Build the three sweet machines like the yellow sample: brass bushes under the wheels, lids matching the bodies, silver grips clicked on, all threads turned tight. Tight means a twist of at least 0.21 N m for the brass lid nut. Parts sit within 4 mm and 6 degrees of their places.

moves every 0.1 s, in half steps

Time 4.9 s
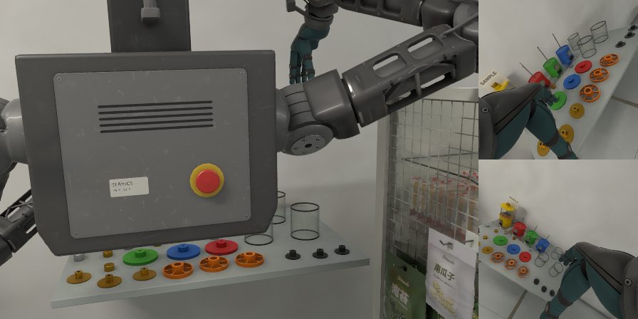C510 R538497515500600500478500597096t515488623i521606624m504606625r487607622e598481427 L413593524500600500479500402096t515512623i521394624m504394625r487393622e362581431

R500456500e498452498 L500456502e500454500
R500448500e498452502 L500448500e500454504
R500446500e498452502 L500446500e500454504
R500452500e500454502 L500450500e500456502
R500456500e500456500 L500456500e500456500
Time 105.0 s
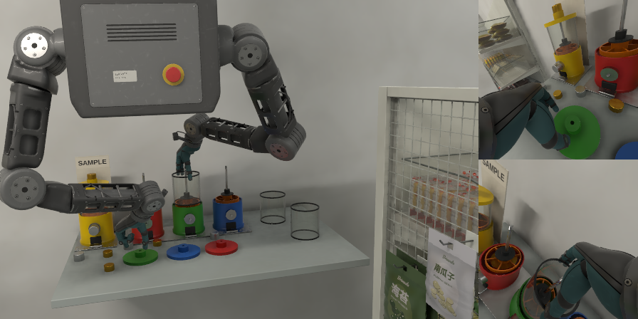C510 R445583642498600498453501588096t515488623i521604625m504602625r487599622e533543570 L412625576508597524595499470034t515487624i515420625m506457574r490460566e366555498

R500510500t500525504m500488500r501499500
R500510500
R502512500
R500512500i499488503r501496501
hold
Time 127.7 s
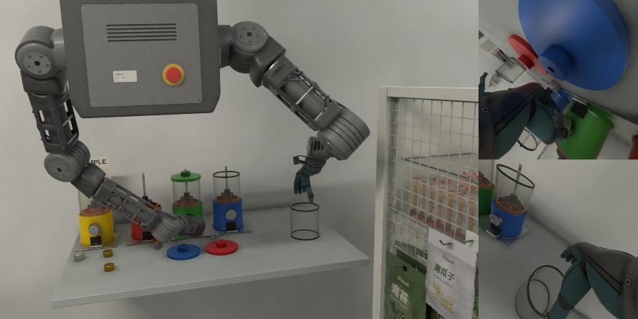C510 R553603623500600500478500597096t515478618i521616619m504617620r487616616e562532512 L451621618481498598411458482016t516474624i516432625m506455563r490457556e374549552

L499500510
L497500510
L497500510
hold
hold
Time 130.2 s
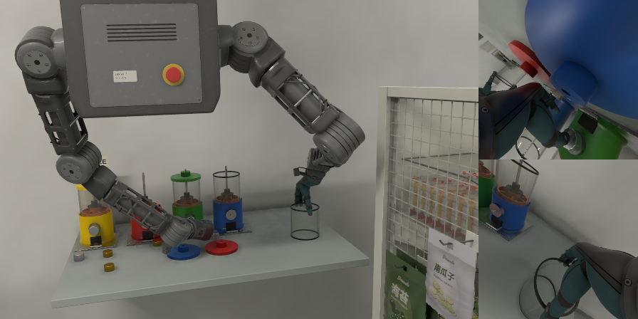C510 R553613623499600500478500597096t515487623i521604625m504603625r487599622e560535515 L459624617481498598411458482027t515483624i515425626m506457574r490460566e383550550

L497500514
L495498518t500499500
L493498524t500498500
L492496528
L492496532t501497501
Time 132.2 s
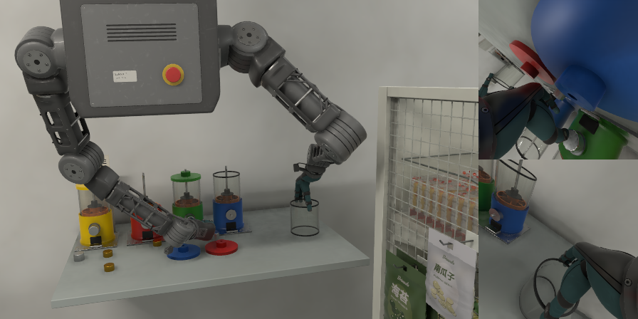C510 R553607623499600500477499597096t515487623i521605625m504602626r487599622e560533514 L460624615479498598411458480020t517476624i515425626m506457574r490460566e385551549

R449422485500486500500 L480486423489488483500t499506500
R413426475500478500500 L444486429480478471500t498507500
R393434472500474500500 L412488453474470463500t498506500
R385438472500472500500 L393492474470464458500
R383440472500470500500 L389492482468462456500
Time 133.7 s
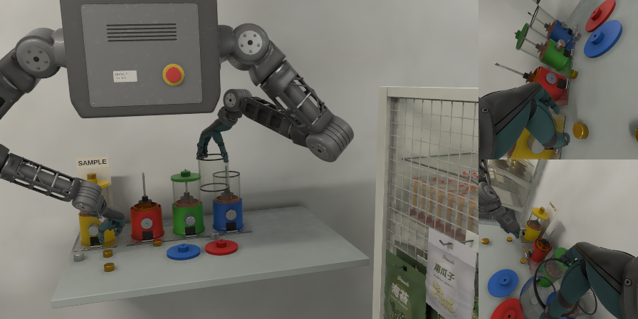C510 R471560608500600500418500557096t515487623i521605625m504602626r487599622e558538536 L384623590472593525445506417029t516484624i515423626m506457574r490460566e319528525

R382446534500468502500e407542629 L381510483468464456500e446426471
R383448548500470502500 L387512484470464458500e455432476
R387450558500470502500 L405510487474470465500
R390452566500470500500t500519504i499488503m500492501 L428508490481478473500
R394456568500470502500 L456504494489486483500
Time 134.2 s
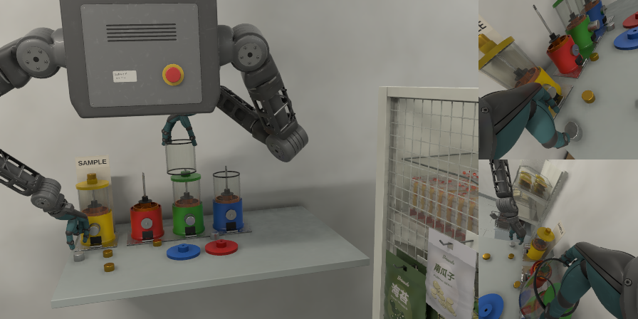C510 R442547621500600500405500533096t515487623i521604625m504603626r487599622e533543568 L361626586499600500469499405029t516484624i515423626m506457574r490460566e308513519

R392460568500470502500 L482502497
R387470558502470502500
R377486543502470502500
R382516526502472502500e431452558
R403552513500478500500e460460542
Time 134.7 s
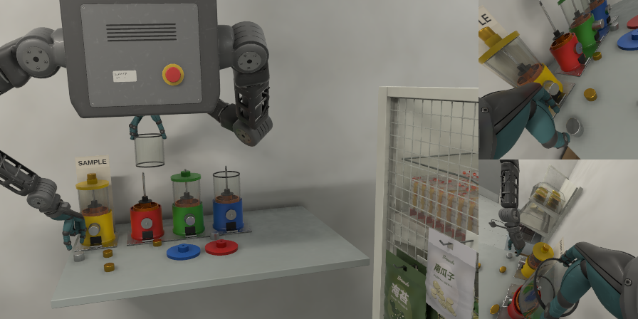C510 R413545632500600500400500507096t515487623i521604625m504603626r487599622e509534589 L359625586500600498471499404029t516484624i515423626m506457574r490460566e308511519

R442582507500488500500e479488513
R472604500
R492612498 L498500498
R502614500502500502500
R504600502
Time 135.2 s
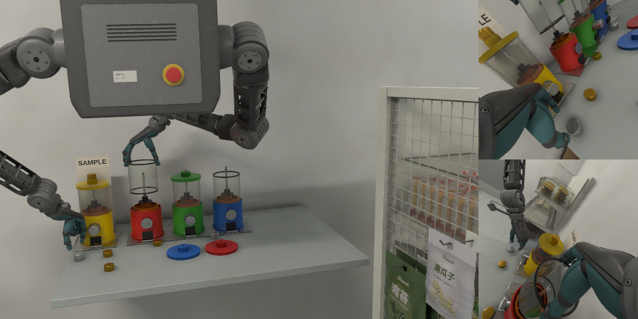C510 R408568633500600500400500503096t515487623i521604625m504603626r487599622e506536587 L359626586500600498470499404029t516484624i515423626m506457574r490460566e308511519

R502578500
R500548500
R500522500
hold
hold
hold
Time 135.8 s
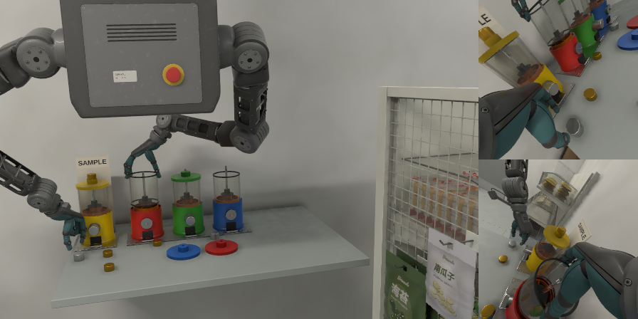C510 R408579633499600500400499503096t515487623i521604625m504603626r487599622e506539584 L359626586500600498470499404029t516484624i515423626m506457574r490460566e308511519

hold
R500500500
R500500498502500498500
R500504498504500498500
R500508500t499518504i500489503m500491501
R500510500
R500510500
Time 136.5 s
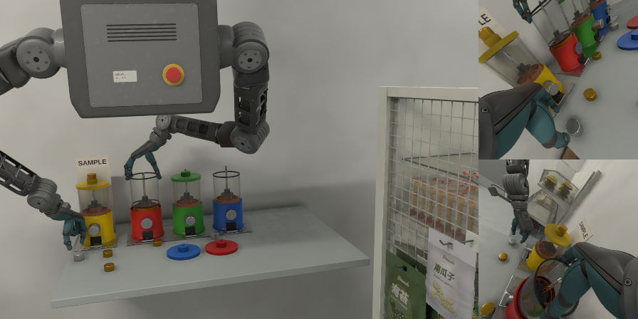C510 R408581633500600502400500503096t515487623i521604625m504602626r487599622e506539584 L359626586500600498470499404029t516484624i515423626m506457574r490460566e308512519

R500510500 L500500500
R500512500
R500512500
R500512500
R500510500
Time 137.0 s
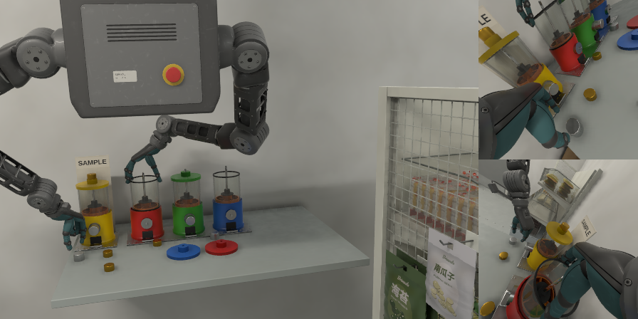C510 R408584633500600502400500503096t514486622i521604625m504602626r487598622e506539583 L359626586500600498470499404029t516484624i515423626m506457574r490460566e308512519

R500510500
R502512500
R502498500
Ri499490503m500493500
hold
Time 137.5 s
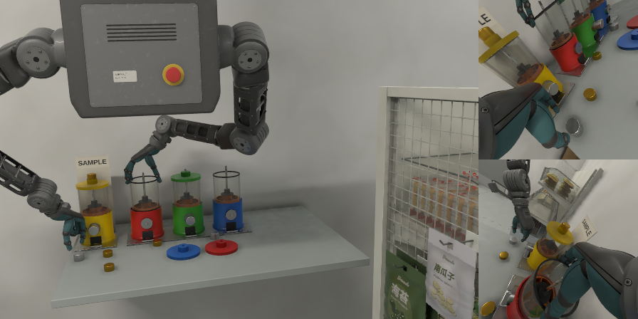C510 R408584633500600502400500503096t515486622i521604625m504602626r487598622e506539583 L359626586500600498470499404029t516484624i515423626m506457574r490460566e308512519

hold
hold
hold
hold
R502496500498500502500
hold
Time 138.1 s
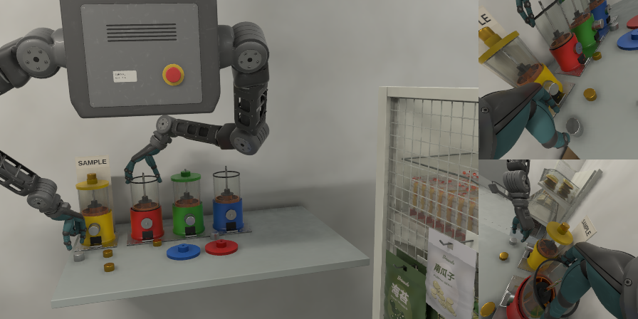C510 R408584633499600501400499503096t514486622i521604625m504602626r487598622e506540583 L359626586500600498470499404029t516484624i515423626m506457574r490460566e308512519

R500496502
R498500500
R498504500
R500508500
R500510500t501520504
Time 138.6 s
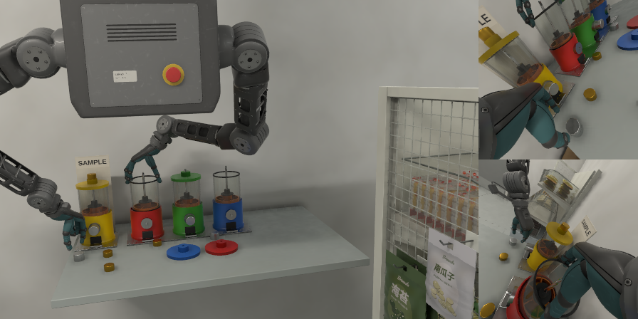C510 R408584633499600501400499503096t514486622i521604625m504601626r487598622e506540583 L359626586500600498470499404029t516484624i515423626m506457574r490460566e308511519

R500512500
R502498500
hold
R502498502
hold
hold
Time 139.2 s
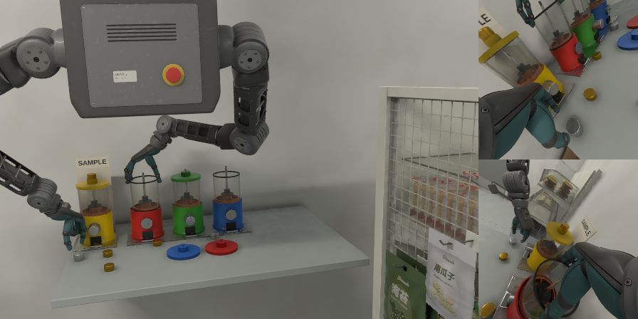C510 R408584633499600501400499503096t515486622i521604625m504601626r487598622e506540583 L359626586500600498470499404029t516484624i515423626m506457574r490460566e308512519

hold
R500500500498500502500
R500496502496500502500
R500494502494500502500t499520504
hold
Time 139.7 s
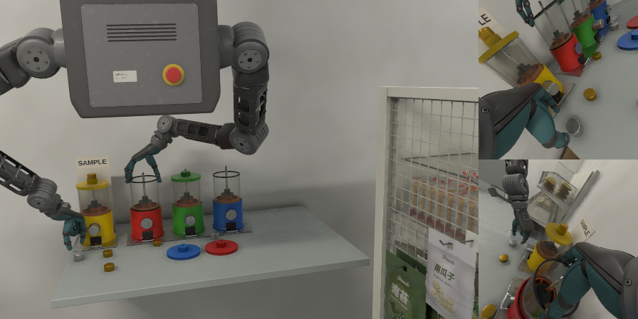C510 R408583633498600498400498503096t515487622i521604625m504601626r487598622e505539583 L359626586500600498470499404029t516484624i515423626m506457574r490460566e308512519

R502500500
R502506500
R500510500
R500510500
R500510500
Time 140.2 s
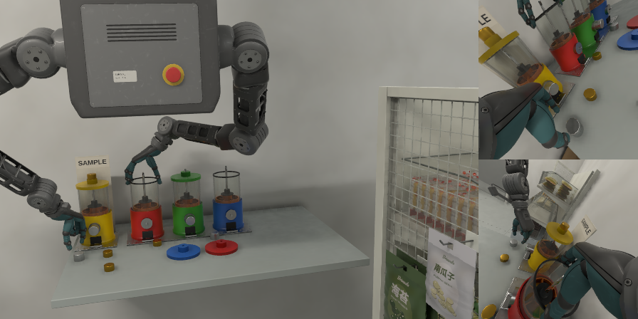C510 R408585633498600498400498503096t515487622i521604625m504601626r487598622e505540583 L359626586500600498470499404029t516484624i515423626m506457574r490460566e308512519

hold
hold
hold
R502504498t500518504i499491503m501494501
Rt500508502i500496501m500497500
Rt500499500i500501500m500501500
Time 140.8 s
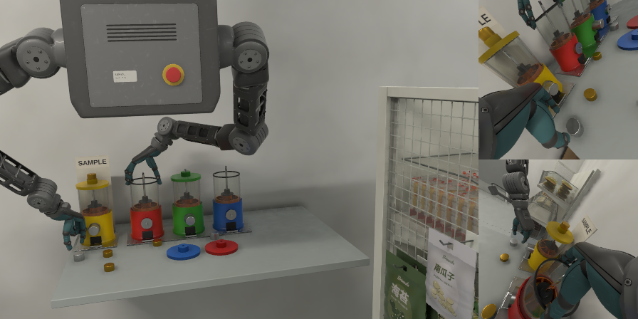C510 R408586633498600498400498503096t514487622i521604625m504602626r487598622e505540583 L359626586500600498470499404029t516484624i515423626m506457574r490460566e308512519

Rt500497499i500503499m500502500r500503500
Rt500496498i500504498m500504499r500505500
Rt501492495i500511493m500512494r500516495
Ri500512492
Rt502497498i500509494m500507497
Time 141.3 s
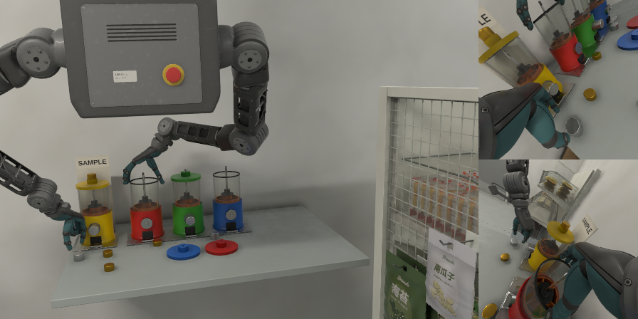C510 R408586633498600498400498503096t515477617i521616618m504614621r487613617e505540582 L359626586500600498470499404029t516484624i515423626m506457574r490460566e308512519

Rt500501500i500501499r500503499
Ri500497502
Rt500501500
Ri500498501
Rt500501500i500499501
hold
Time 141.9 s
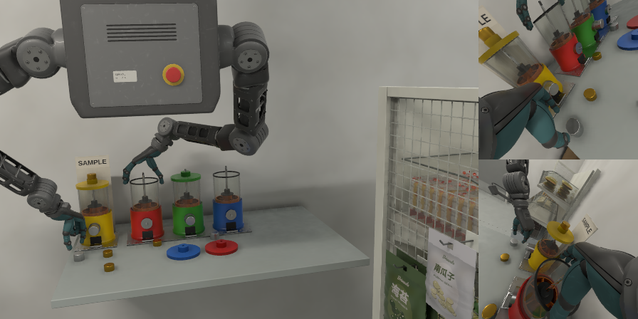C510 R408586633498600498400498503096t515480618i521614619m504615621r487615617e505540582 L359626586500600498470499404029t516484624i515423626m506457574r490460566e308512519

R500498500
R500480500
R500454500
R500422500
R500402498
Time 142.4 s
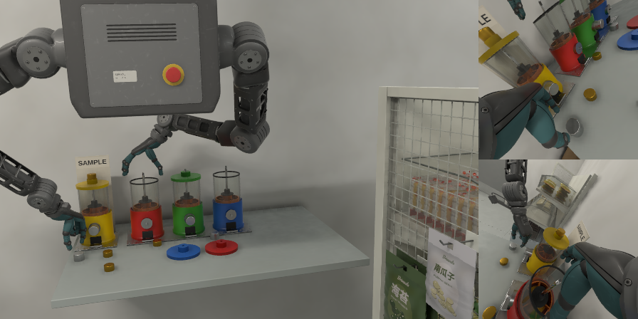C510 R408575633498600498400498503096t515480618i521614620m504615621r487615617e506538584 L359626586500600498470499404029t516484624i515423626m506457574r490460566e308512519

R503408490
R505436478498500500500
R505468478
R503488488
hold
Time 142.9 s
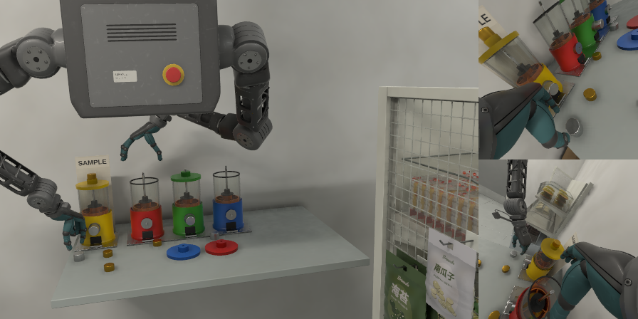C510 R409563629498600498400498503096t515480618i521614620m504615621r487615617e508536586 L359626586500600498470499404029t516484624i515423626m506457574r490460566e308512519

hold
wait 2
Rt500501501i499498501m500488501r500496501
Rt500503503i497496503m500462496r500475502
Rt500507504i495493503m502437472r501436484
Rt500507504i495493503m502445458r502433458
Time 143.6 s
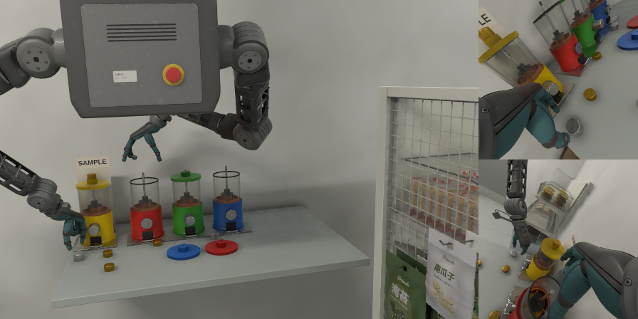C510 R409564629498600497400498503085t515484621i517609622m503561606r487567612e508536586 L359626586500600498470499404029t516484624i515423626m506457574r490460566e308512519

Rm503470464r503457449
Ri499498501m501491479r502487465
Rm500498491
Rr500500496
R506500496t500508502i500493502
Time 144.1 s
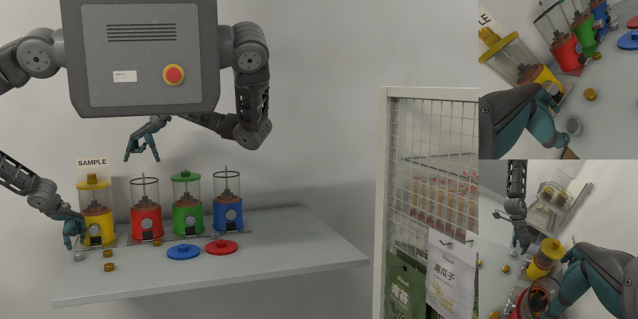C510 R409564629498600497400498503071t515488623i515605624m506544575r490540567e508536586 L359626586500600498470499404029t516484624i515423626m506457574r490460566e308512519

R529500490498498500500t500511502i500489502r500500499
R557502479496496500500t500512501i500488501
R588506469494492500500t500511500i500488500
R604518462492490498500t500509499i500490499
R606542462490490497500t500510500i500489500
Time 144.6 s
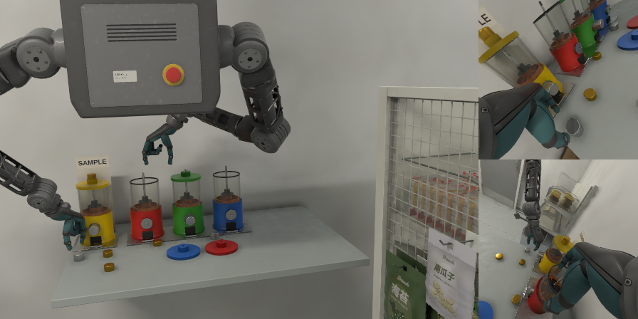C510 R427566622499600493400499498044t515506624i515586625m506544575r490540566e522538581 L359626586500600498470499404029t516484624i515423626m506457574r490460566e308511519

R596564465490490497500t500504500i500495500
R586584469490490497500t500504500i500496500
R580592470492490498500t500503500
R578598472492490498500
R578598472492490498500t500501500i500498500m500500499
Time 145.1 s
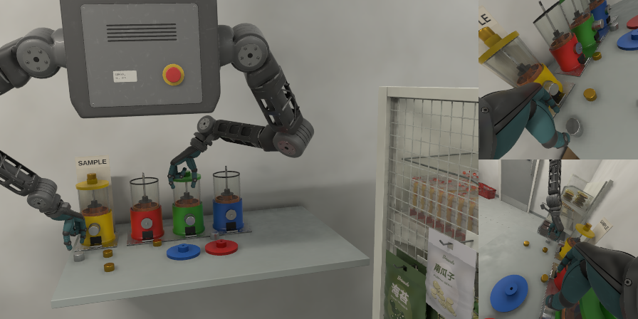C510 R448588614501599485401500489035t515512625i515581625m506544575r490540566e538540569 L359626586500600498470499404029t516484624i515423626m506457574r490460566e308511519

R578598474490490497500t500506500i500492500m501500498r500500499
R578598472490492497500t500501500i500498500m501500500r500499500
R576598472492492498500i500502500r500500501
R576598472492490498500m500500501r500500501
R574592474492490500500
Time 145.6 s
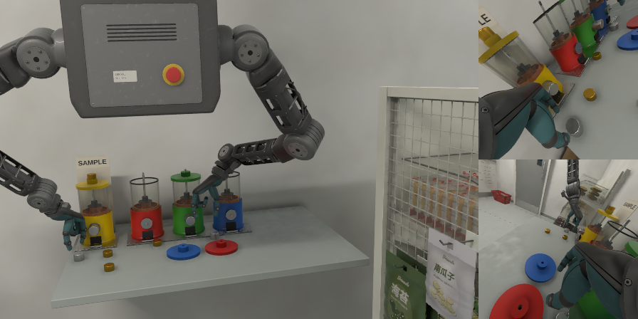C510 R466610607504598479402500482033t515513625i515579625m507544574r490540567e545541561 L359626586500600498470499404029t516484624i515423626m506457574r490460566e308512519

R567584478494492500500
R553564481496494498500
R535544488496496498500
R514520495
R504506498
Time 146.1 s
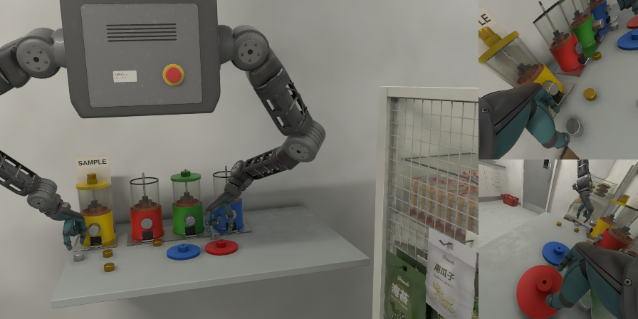C510 R477624603505597474403499477034t515513625i515580625m506544575r490540567e545542558 L359626586500600498470499404029t516484624i515423626m506457574r490460566e308512519

hold
hold
R503506490
R505512478t500502500i500499500
R506522470t500507499i500494500m500500499r500500499
R505530476t500505500i500495500m499500500
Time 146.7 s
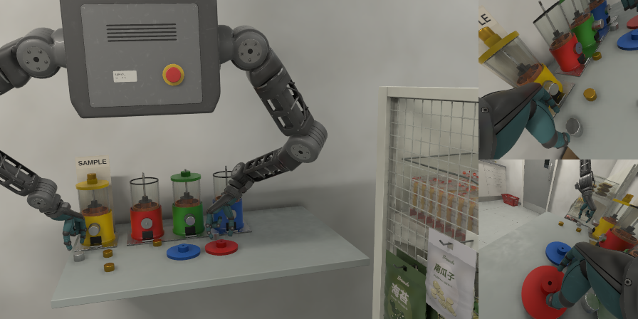C510 R478627599506597475403500477031t515515624i515579625m506544574r490540566e546542556 L359626586500600498470499404029t516484624i515423626m506457574r490460566e308512519

R503532486t500505500i500495500
R500528494t500503500i500495500
R500516500t500504500
Rt500504500i500495500m501500500
Rt500504500i500495500
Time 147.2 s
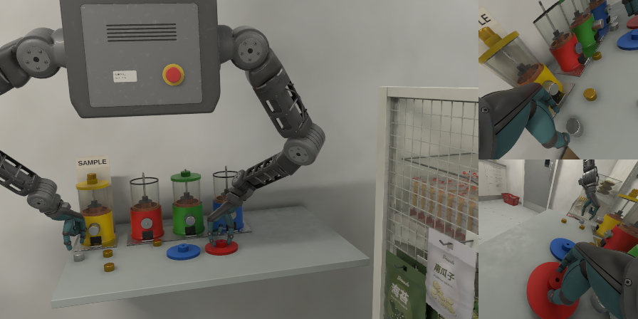C510 R478632597505597474403499477021t515522624i515571625m506544574r490540566e544543555 L359626586500600498470499404029t516484624i515423626m506457574r490460566e308512519

R500500500t500504500
Rt500504499i500496499
Rt500512497i501489497m500500497r500501498
Rt501519495i502482495r500500497
Rt501519495i502481495m500500497r500500497
Rt501517496i502483496m500500497r500500497
R500484500t501508499i501492499m500500497r500500497
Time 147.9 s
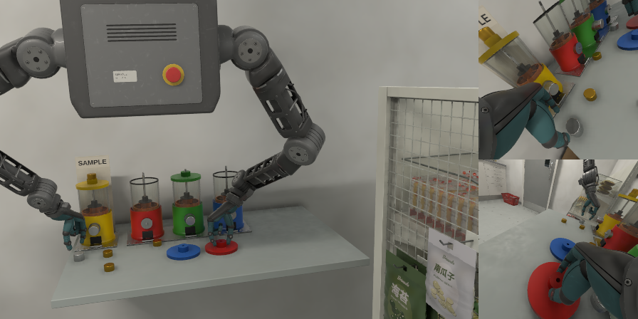C510 R478632597505597475403500477017t515524624i515569625m507544571r490540562e545543555 L359626586500600498470499404029t516484624i515423626m506457574r490460566e308512519

R498456500i501492498m500500497r500500497
R486426503m500500497r500501497
R462406506500504500500m500500497r500501497
R436396506500506500500t501512498i501490498m500500497
R419394508500508500500t501514497i502488497m500500497r500501498
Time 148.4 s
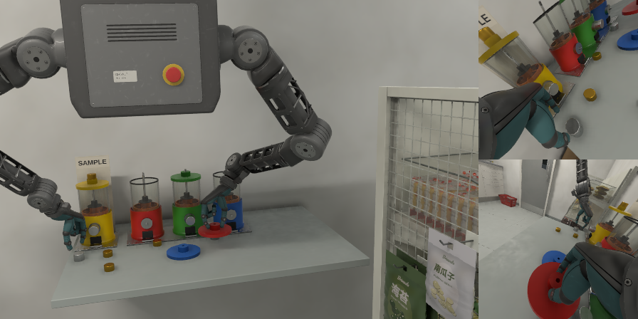C510 R474617598505597475402500479018t515523624i515569625m507544566r490541558e549540556 L359626586500600498470499404029t516484624i515423626m506457574r490460566e308512519

R413396509500508500500t501516496i502486496
R409396509500508500500t501517496i502483496m500501498r500501499
R409396509498508500500t501519495i502482495r500501499
R409396509498510502500t502520495i503481495
R411398511500510502500
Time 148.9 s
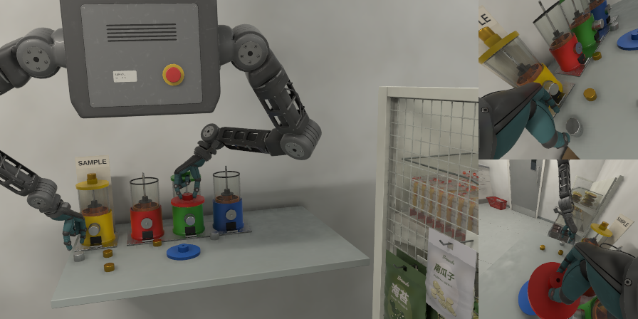C510 R449588601504597474401500487017t515524624i515569625m507545563r490543556e542541564 L359626586500600498470499404029t516484624i515423626m506457574r490460566e308512519

R411398509500508500500
R414406527500508500500
R419420556500510502500
R429446588500512502500
R440476611500510500500
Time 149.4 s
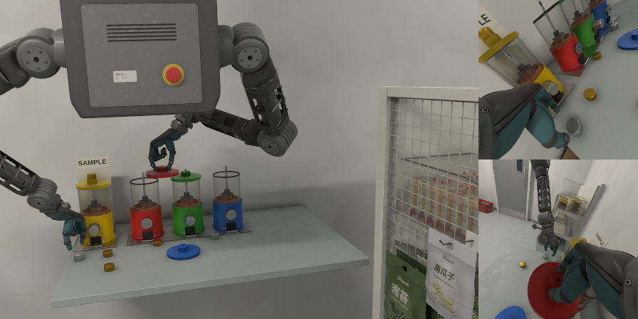C510 R429567611501597475400500495017t515525624i516569625m507545563r490543556e525540578 L359626586500600498470499404029t516484624i515423626m506457574r490460566e308512519

R436502611500510500500
R419514594500510502500
R414518565500508502500
R428516542502506500500
R455512524
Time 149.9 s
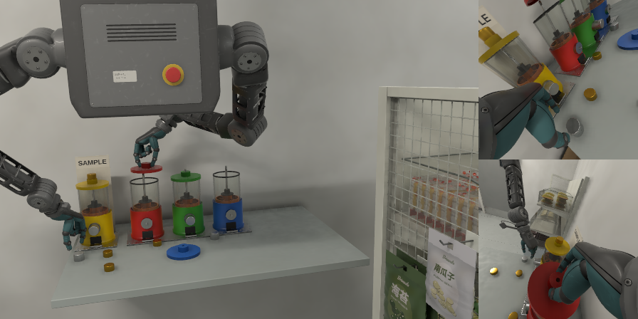C510 R411568632500596473400500502017t515525624i516569625m507545563r490543556e503533590 L359626586500600498471499404029t516484624i515423626m506457574r490460566e308512519

R479506511
Rt502516496i502484496
Rt502514496i501486496
Rt502516495i502484495
Rt502519494i502481494
